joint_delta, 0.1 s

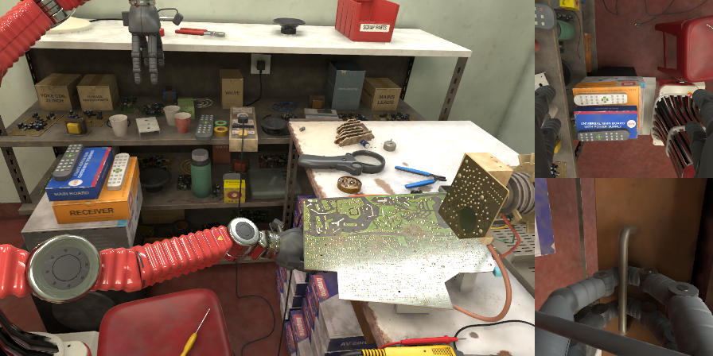R joints 79 -14 -51 21 -27 -25 73, 907 31 26, 93 10 -34, 34 4 94, 0, tips 18 -4 146, 18 3 144, -18 5 145, -18 -5 145. L joints 161 63 -117 100 -63 107 -55, 484 389 352, 0 0 -100, 0 -100 0, 126, tips 18 74 147, 18 -74 147, -18 -74 147, -18 74 147. Torso joints 181. Camera 649 -573 629, 13 84 -53, 99 -12 5

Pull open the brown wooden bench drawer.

R496504501511505495493500t500525484i500469477m500467476r500533476 L500500500501500500500500
